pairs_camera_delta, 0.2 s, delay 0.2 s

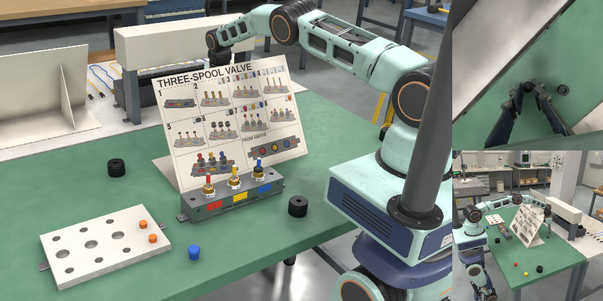R -26 -123 1548, -3 74 67, 100 2 2, 22. Base. Camera 695, 2 -86 -50

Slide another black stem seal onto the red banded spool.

position x=+2 y=-57 z=-50 rotation rx=+0.1 ry=-0.8 rz=-0.4 grip=-3 | base forward=+0 left=+0 turn_left=+0.0
